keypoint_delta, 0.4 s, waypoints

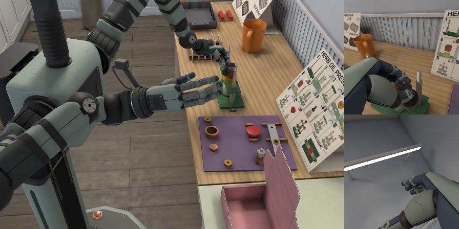R 56 428 603, 87 -11 48, 40 -42 -81, 81, tips 13 -10 103, 18 89 104, 3 90 105, -11 90 102. L 211 825 1257, 55 75 -37, -55 -1 -83, 9, tips 13 -29 104, 20 -51 105, 4 -51 105, -8 -36 47. Base. Camera 1032, -1 65 76, 100 1 0

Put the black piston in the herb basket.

R500500500 L521489550526500535508500524t502485494i499509497m500507497r500500500 B500500500
